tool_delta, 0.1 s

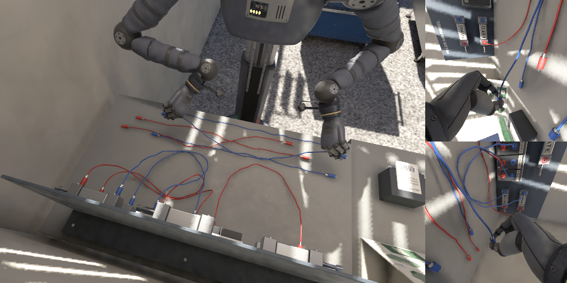R -178 728 518, -76 64 12, -16 0 -99, 2, tips 14 34 125, 16 57 126, 7 45 63, -10 43 56, -22 41 51. L 426 742 353, 66 64 -40, 51 1 86, 2, tips 17 -34 125, 16 -57 126, 7 -45 63, -10 -43 56, -22 -42 51. Base. Camera 848, -1 88 48, 100 1 0

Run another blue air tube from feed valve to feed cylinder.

R487511471500500499498t502513496i502488496m500500500r500500500l501499501 L480486462499500501498t502482493i504518492m500500500r499500500l501500500 B500500500
